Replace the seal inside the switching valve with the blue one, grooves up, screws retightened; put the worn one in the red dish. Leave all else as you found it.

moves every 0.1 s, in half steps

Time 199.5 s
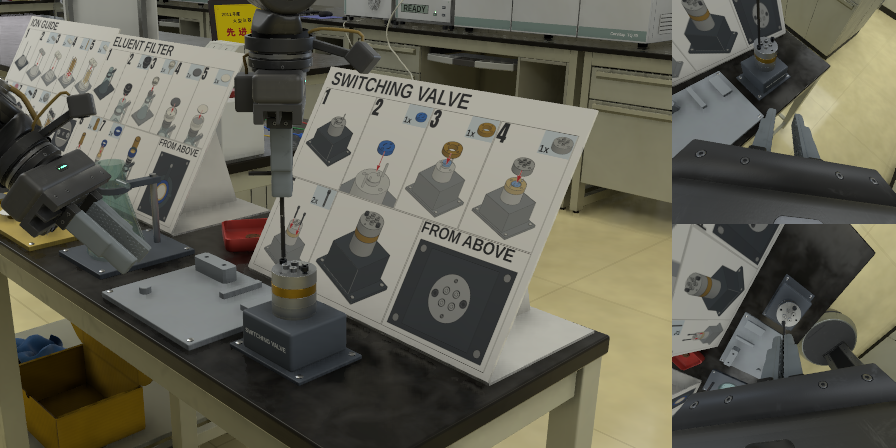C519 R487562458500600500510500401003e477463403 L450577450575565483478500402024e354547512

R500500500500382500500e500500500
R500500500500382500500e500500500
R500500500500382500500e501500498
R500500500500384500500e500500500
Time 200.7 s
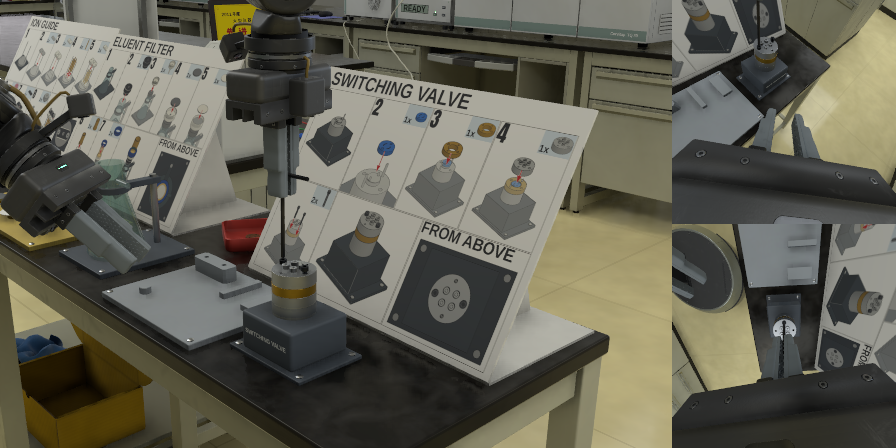C519 R487562458500600500554500584003e476463403 L450577450575565483478500402024e354547512

R500498500500450500500
hold
hold
R501500498500500500500
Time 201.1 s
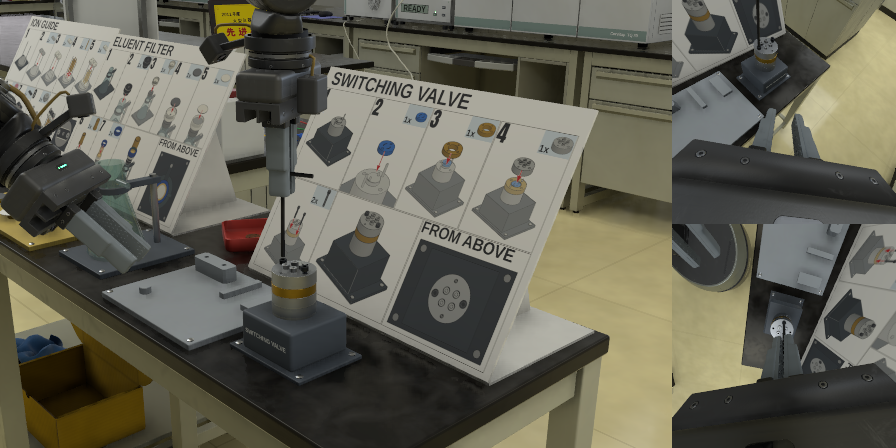C519 R487562458500600500535500594003e475461404 L450577450575565483478500402024e354547512

hold
hold
R498502499
hold
R500504500
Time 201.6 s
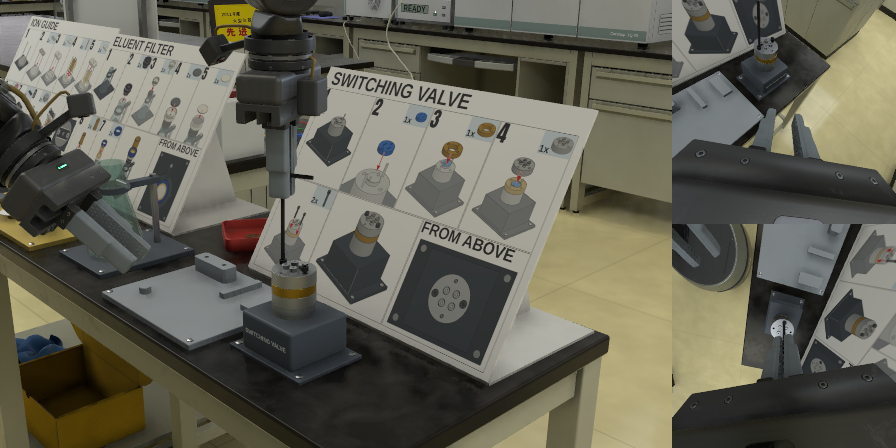C519 R487562458500600500535500594003e476462404 L450577450575565483478500402024e354547512

R500504500
R500506500
R500506500
hold
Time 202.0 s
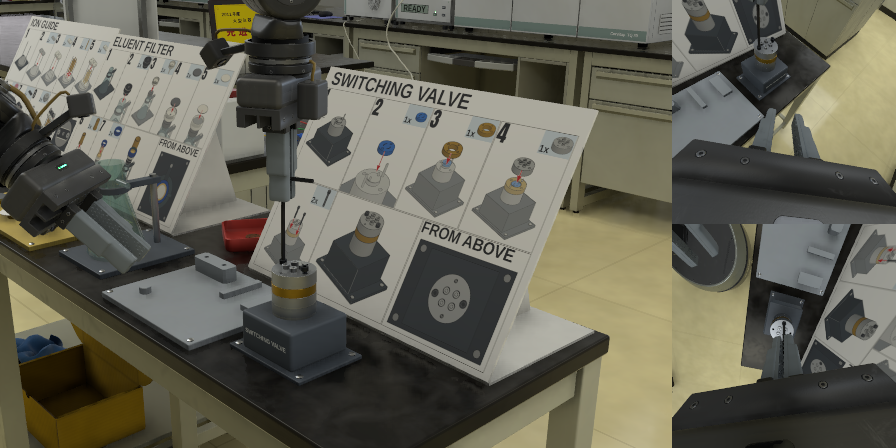C519 R487563458500600500535500594003e476462404 L450577450575565483478500402024e354547512

hold
R500500500500506500500
R500500500500518500500
R500500500500556500500
